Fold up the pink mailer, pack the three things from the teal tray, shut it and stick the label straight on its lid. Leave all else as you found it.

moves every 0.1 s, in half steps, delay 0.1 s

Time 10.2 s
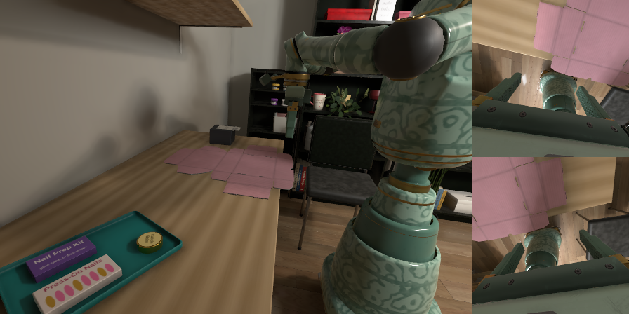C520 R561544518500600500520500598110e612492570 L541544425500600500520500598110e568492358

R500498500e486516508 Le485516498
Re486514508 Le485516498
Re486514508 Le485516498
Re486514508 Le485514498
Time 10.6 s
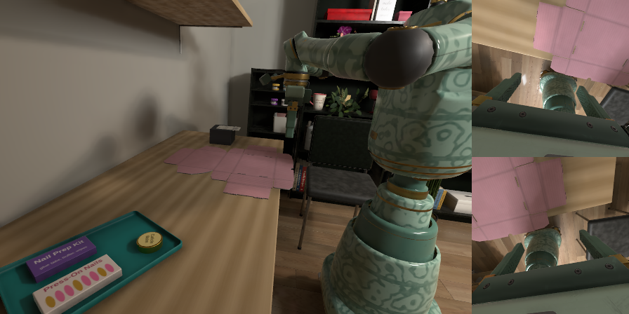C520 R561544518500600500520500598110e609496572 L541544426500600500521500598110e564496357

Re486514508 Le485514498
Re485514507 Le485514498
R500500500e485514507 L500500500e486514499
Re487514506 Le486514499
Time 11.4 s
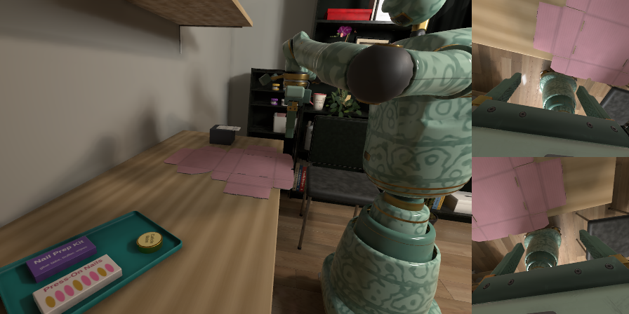C520 R561544518500600500520500598110e603502575 L541544425500600500521500598110e558502356

Re494506501 L500500500e494506501
Re494506501 Le494506501
hold
R502502499 L500502500
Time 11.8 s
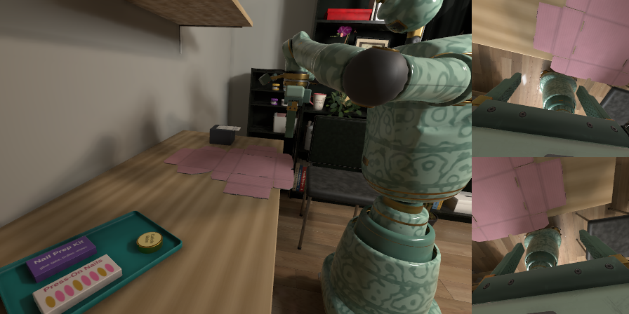C520 R561544518500600500520500598110e602504576 L541544425500600500521500598110e556504356

hold
hold
hold
hold
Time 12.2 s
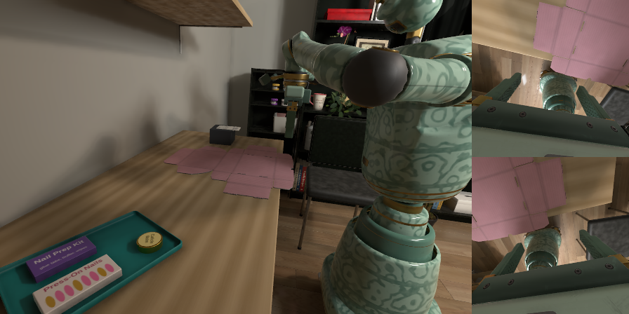C520 R561544518500600500520500598110e602504576 L541544425500600500521500598110e556504356

hold
R456522506498500501460 L459522513502500499460
R410544511496502500460 L417544525503500498460
R391554513496502500460e458552462 L398554530503500498460
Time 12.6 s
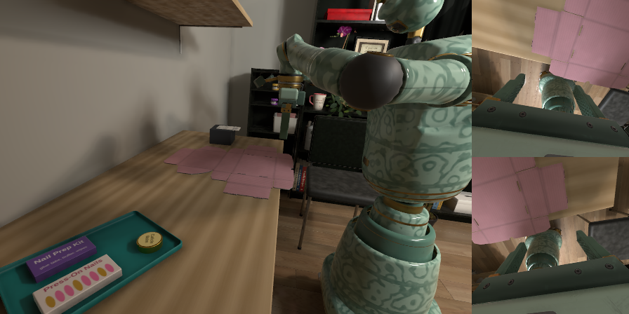C520 R555547519500600499520501598084e600505575 L535547427500600501521499598080e555505358

R392552512497500502480e457552456 L397552528504500500480
R397550512497500502500e461548451 L400550529506500501500
R397548512495500503500e460544442 L402550527506500501500
R395554513 L402556527506500501500
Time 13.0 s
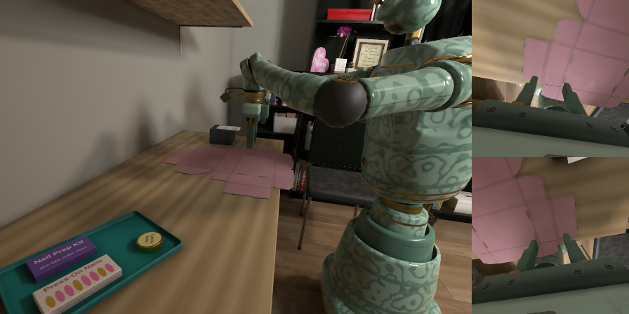C520 R531558521500600495521505598050e591516565 L513558434503600504520495598050e551516370

R401560511498502504500 L406560527
R423572508498502504500 L426572522502500503500
R447584505 L451584516502500503500
R471592502 L475592509
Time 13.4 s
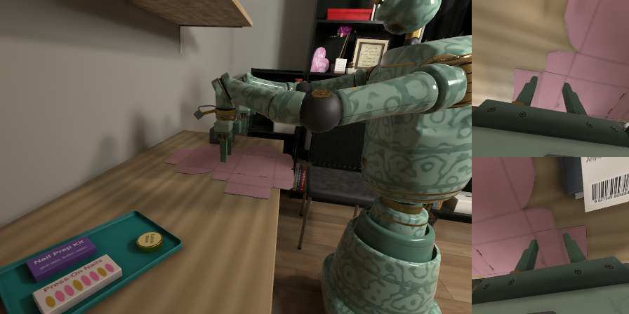C520 R512573524500600492521507597050e582523550 L495573439503600507520492598050e548523387

R490592499 L493592504
R500568500 L501568502
R502538499499500503500 L503538501
R502516499 L502516499
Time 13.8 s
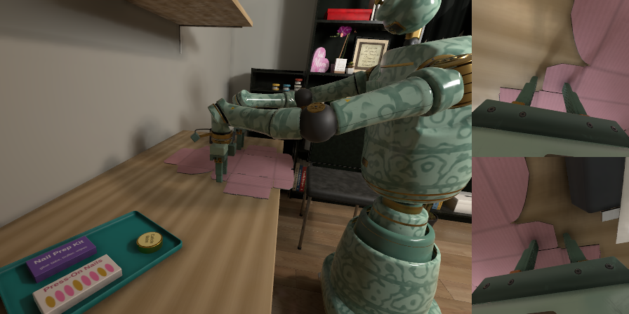C520 R509590524499600493521507597050e581530542 L493589441503600507520492598050e550530394

hold
hold
R497504483 L503506517
R495502468 L504502530
